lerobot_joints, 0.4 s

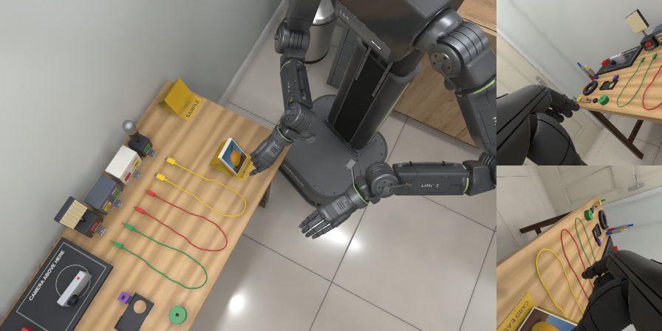R joints 17 -1 -51 94 -26 -81 17, 475 27 140, 21 -42 -88, 91 42 2, 61, tips 13 -10 103, 13 89 104, 5 37 62, -8 34 55, -18 33 49. L joints -2 61 -20 124 13 -43 50, 487 278 233, 37 -5 -93, -92 13 -37, 81, tips 12 11 103, 18 -89 104, 3 -90 106, -10 -90 102, -24 -88 86. Torso joints 838. Base. Camera 781 357 1345, -21 -26 -94, -78 63 0
{"right_j1.pos": 17.2, "right_j2.pos": -1.3, "right_j3.pos": -51.3, "right_j4.pos": 94.0, "right_j5.pos": -26.2, "right_j6.pos": -80.9, "right_j7.pos": 17.3, "right_grip.pos": 75, "right_thumb_x.pos": 12.8, "right_thumb_y.pos": -10.5, "right_thumb_z.pos": 103.2, "right_index_x.pos": 12.9, "right_index_y.pos": 88.6, "right_index_z.pos": 104.0, "right_middle_x.pos": 5.1, "right_middle_y.pos": 36.8, "right_middle_z.pos": 62.1, "right_ring_x.pos": -8.0, "right_ring_y.pos": 34.2, "right_ring_z.pos": 55.1, "right_little_x.pos": -18.3, "right_little_y.pos": 32.9, "right_little_z.pos": 49.5, "left_j1.pos": -2.1, "left_j2.pos": 61.2, "left_j3.pos": -19.9, "left_j4.pos": 124.1, "left_j5.pos": 13.5, "left_j6.pos": -42.5, "left_j7.pos": 49.6, "left_grip.pos": 100, "left_thumb_x.pos": 12.3, "left_thumb_y.pos": 10.8, "left_thumb_z.pos": 103.1, "left_index_x.pos": 18.2, "left_index_y.pos": -88.7, "left_index_z.pos": 104.4, "left_middle_x.pos": 3.3, "left_middle_y.pos": -89.8, "left_middle_z.pos": 105.8, "left_ring_x.pos": -10.4, "left_ring_y.pos": -89.6, "left_ring_z.pos": 102.0, "left_little_x.pos": -23.6, "left_little_y.pos": -88.2, "left_little_z.pos": 85.5, "t1.pos": 837.6, "forward.pos": 0.0, "left.pos": 0.0, "turn_left.pos": 0.0}

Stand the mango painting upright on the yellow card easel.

{"done": true}
